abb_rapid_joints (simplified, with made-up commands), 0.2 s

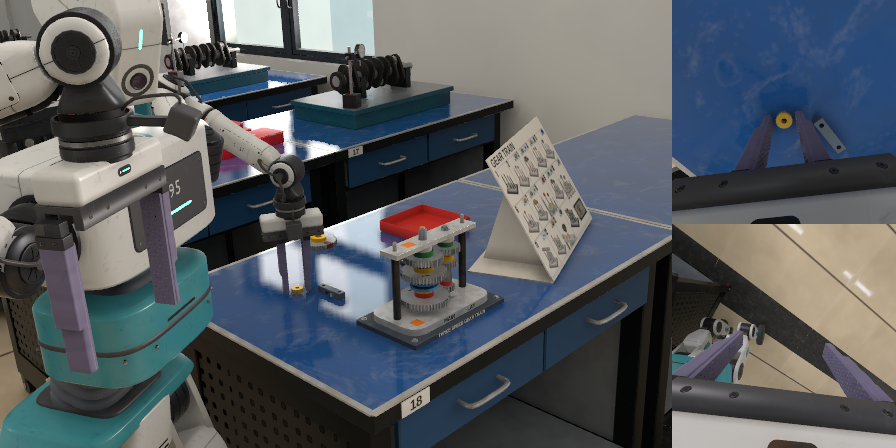R joints -3 121 33 101 -52 108 -153, 333 -384 398, 0 0 -100, 0 -100 0, 128. L joints 74 135 -109 133 -103 60 122, 110 493 19, 0 0 -100, 85 53 0, 37. Torso joints 357. Base. Camera 769 -944 731, -34 88 -34, 94 34 -6
T_ROB_R: MoveAbsJ [-3.0,121.4,32.7,100.8,-51.6,108.1,-152.5], v10, fine, tool0;
T_ROB_R: g_MoveTo 128.0;
T_ROB_L: MoveAbsJ [73.6,134.6,-109.1,133.2,-103.3,59.7,122.2], v10, fine, tool0;
T_ROB_L: g_MoveTo 36.6;
Set_torso [356.6];
Set_base [0.0,0.0,0.0];

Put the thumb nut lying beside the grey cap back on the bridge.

T_ROB_L: MoveAbsJ [73.6,134.3,-109.8,133.0,-103.9,59.2,122.6], v20, fine, tool0;
Set_base [-0.2,0.0,0.0];
